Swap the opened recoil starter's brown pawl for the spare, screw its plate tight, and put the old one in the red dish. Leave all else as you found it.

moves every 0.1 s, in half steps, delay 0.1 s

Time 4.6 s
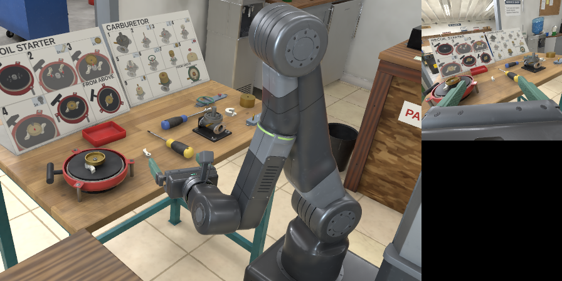C530 R490637462459507591591506541110e537546418

R502474504498500503500
R503468515485502516500
R503470528468504531460
R504480537458506540460
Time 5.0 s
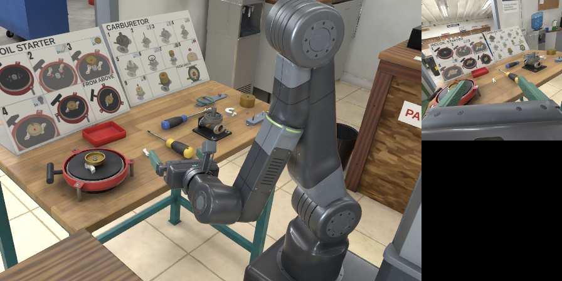C530 R490631465459513590590521538110e548541424

R506490541453508547460
R506498541448512548460
R506500541448514548473
R504502539450516547500
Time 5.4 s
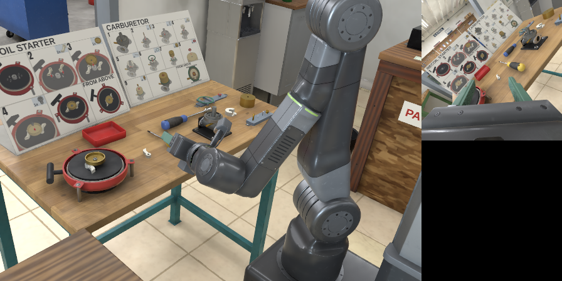C530 R491630472459529586580557519070e561538431

R504504539449520544500
R506506538448524543500
R506506538448526543500
R506506538449528541500
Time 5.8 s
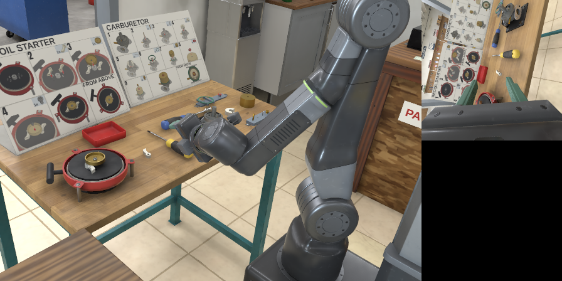C530 R492631481459547578556580481060e575536435

R506506538450532540500
R506506538450534537500
R506506538451536535500
R506506538453538534500
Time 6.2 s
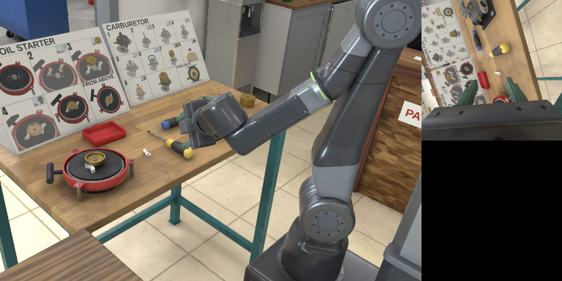C530 R493632489461563567523577441060e582536434

R506506538452540531500
R506506538452544528500
R505506535453546527500
R505506535453548524500
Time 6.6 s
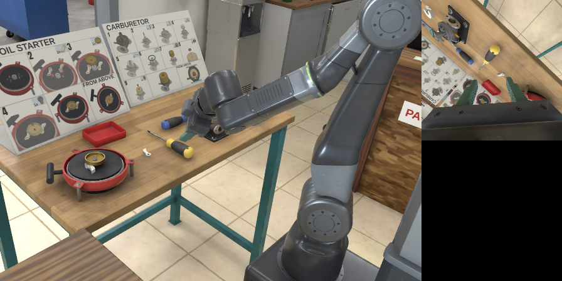C530 R494633497464576554485552416060e582536434

R507506536454548522500
R507504536454550519500
R507504533456550516500
R503504528462544513500
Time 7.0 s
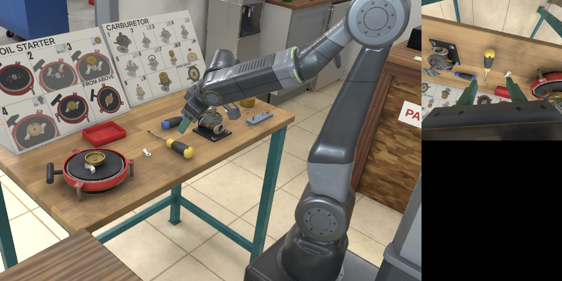C530 R495634505467586538448517416060e578536435

R504504521471534507500
R503502512485520503500
hold
hold
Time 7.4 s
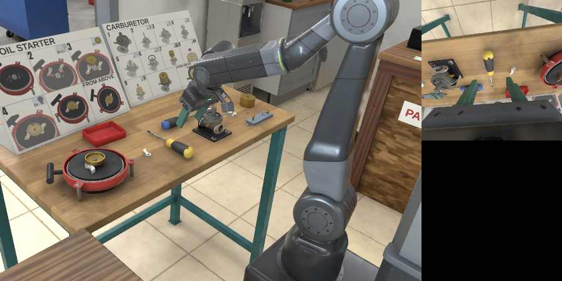C530 R496635509469591529431500428060e573536438

R499522504500500500497
R498546509500500500496
R496568515
R496576515
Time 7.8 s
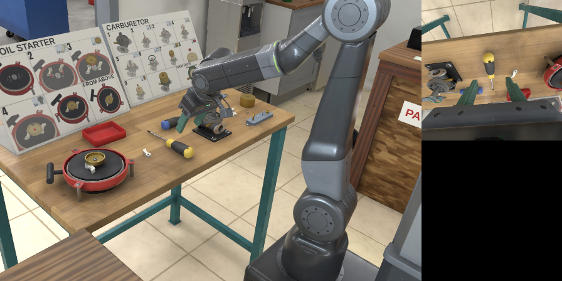C530 R495642510470591529431500428056e570537440

R494570513500500500497
R495556509
R497546507502498501497
R498540506
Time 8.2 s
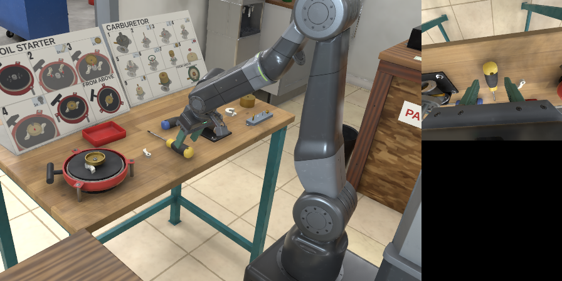C530 R494656513470591529431500428050e559539447

R498536506500500500497
R498532503
R499520502500500500497
hold
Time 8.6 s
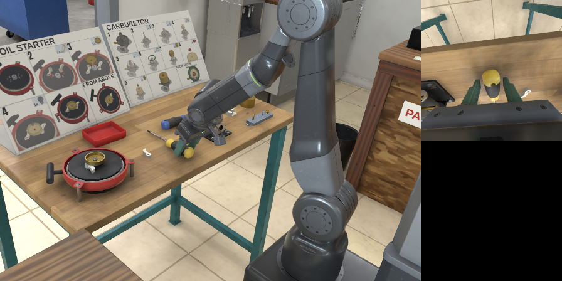C530 R493664514470591529431500427044e552541452

hold
R500498500500500500497
hold
R501500498500500500497
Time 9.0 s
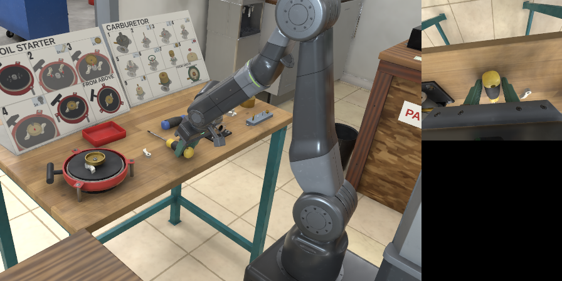C530 R493664514469591529431500427041e551541452

hold
R503498500500500500497
hold
R500498500500500500497
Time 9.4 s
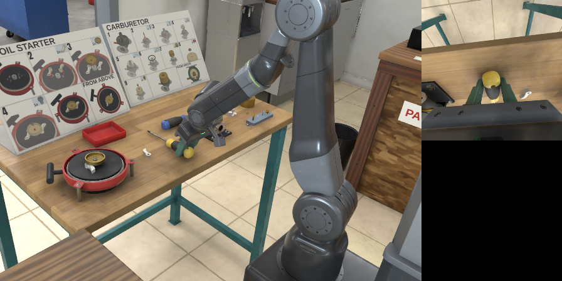C530 R493664514470591529431500427035e551541452

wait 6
R503498500
hold
hold
hold
R501484498
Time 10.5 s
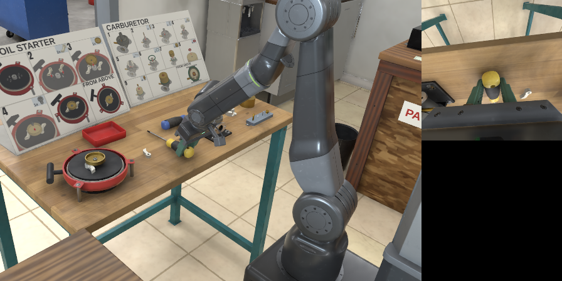C530 R493664514470591529431500427033e552541452

R501466498
R501444498500502503500
R500426500498502503500
R499406502492504504500
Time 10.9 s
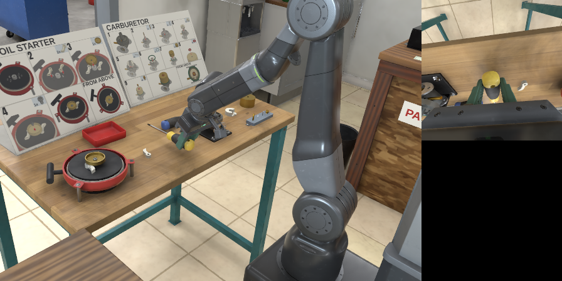C530 R493655514469591529431499428033e556539449

R499394502486508504500
R498390503475516508500
R495394503463524514500
R492408507446534516500
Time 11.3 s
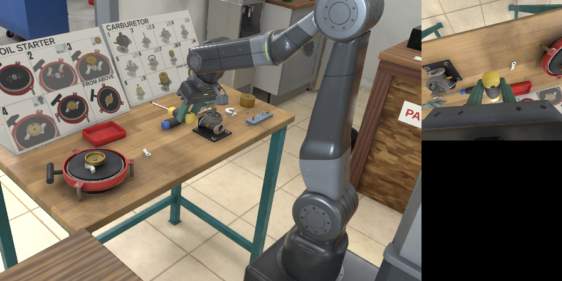C530 R493633514467592519425486435034e567537443

R491424508431542516500
R488448508423546513500
R490470510421546509500
R491486508419544502500
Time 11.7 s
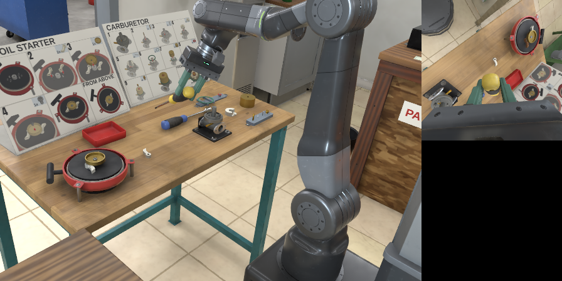C530 R491619516458589485414455476033e565538448

R493492509418542496497
R491494511417538492496
R491496511418536488508
R493500509420530485500
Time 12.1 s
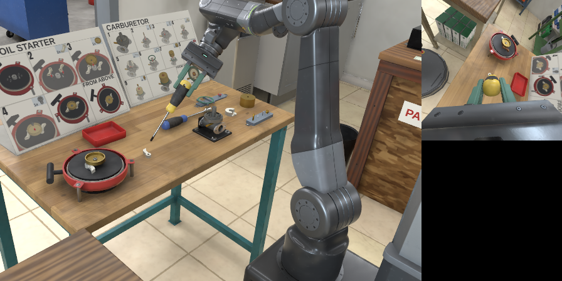C530 R489617518450571449413461530032e557543465

R495506509424524483500
R497514507438518484500
R498522506454512487500
R499528502476506491500
